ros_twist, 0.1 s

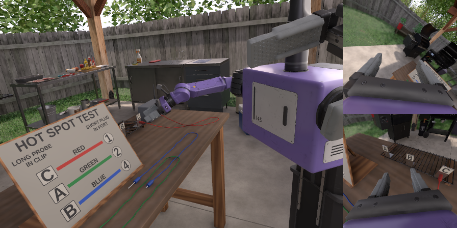R 436 -524 141, 87 -16 -47, -12 -99 13, 57. L 449 428 471, 97 -12 -21, -3 -93 37, 94. Base. Camera 596 587 515, -24 -92 -32, -96 28 -9

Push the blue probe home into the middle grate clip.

right_twist: {linear: {x: 0.081, y: 0.241, z: 0.013}, angular: {x: -0.01, y: 0.31, z: 0.59}}
right_gripper: {position: 0.057}
left_twist: {linear: {x: 0.000, y: 0.000, z: 0.000}, angular: {x: 0.00, y: 0.00, z: 0.00}}
left_gripper: {position: 0.094}
cmd_vel: {linear: {x: 0.000, y: 0.000}, angular: {z: 0.00}}
